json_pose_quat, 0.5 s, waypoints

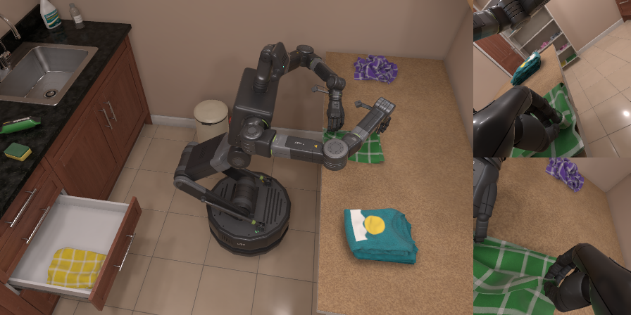R 570 32 926, -4 -14 -99, 31 94 -14, 0, tips 16 43 121, 21 57 124, 4 58 124, -13 55 122, -27 56 109. L 391 89 858, 3 -31 -95, -8 95 -31, 0, tips 15 -45 122, 21 -57 125, 4 -53 123, -12 -52 122, -28 -53 109. Base. Camera 211 -1233 2130, -14 64 -76, 98 18 -3
{"right": {"position": [0.570, 0.032, 0.926], "rotation": [0.010, -0.155, -0.985, 0.071], "gripper": 0.000, "thumb": [0.016, 0.043, 0.121], "index": [0.021, 0.057, 0.124], "middle": [0.004, 0.058, 0.124], "ring": [-0.013, 0.055, 0.122], "little": [-0.027, 0.056, 0.109]}, "left": {"position": [0.391, 0.089, 0.858], "rotation": [0.006, -0.043, 0.987, -0.155], "gripper": 0.000, "thumb": [0.015, -0.045, 0.122], "index": [0.021, -0.057, 0.125], "middle": [0.004, -0.053, 0.123], "ring": [-0.012, -0.052, 0.122], "little": [-0.028, -0.053, 0.109]}, "base": [0.000, 0.000, 0.000]}

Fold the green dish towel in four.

{"right": {"position": [0.587, 0.072, 0.893], "rotation": [0.005, -0.079, -0.992, 0.099], "thumb": [0.016, 0.050, 0.118], "index": [0.020, 0.050, 0.122], "middle": [0.004, 0.057, 0.123]}, "left": {"thumb": [0.017, -0.053, 0.119], "index": [0.020, -0.048, 0.122]}}
